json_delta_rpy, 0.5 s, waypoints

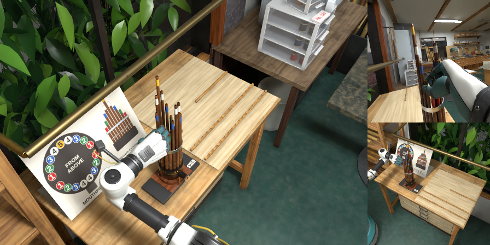R 466 -611 303, 17 -89 -43, -70 -41 59, 4, tips 15 33 124, 16 59 125, 7 44 72, -10 40 64, -22 39 58. Base. Camera 139 -11 1136, 24 -60 -76, -93 -37 0

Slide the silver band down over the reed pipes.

{"arm": {"position": {"x": 0.0, "y": 0.1, "z": 0.0}, "grip": 0.10, "thumb": {"thumb_x": 0.0, "thumb_y": -4.2, "thumb_z": 0.1}, "index": {"index_x": -0.9, "index_y": 5.5, "index_z": 0.0}, "middle": {"middle_x": 0.0, "middle_y": 0.0, "middle_z": 1.5}, "ring": {"ring_x": 0.0, "ring_y": 0.0, "ring_z": 1.5}, "little": {"little_x": 0.2, "little_y": 0.0, "little_z": 0.5}}, "base": {"forward": 0.1, "left": 0.1, "turn_left": 0.0}}
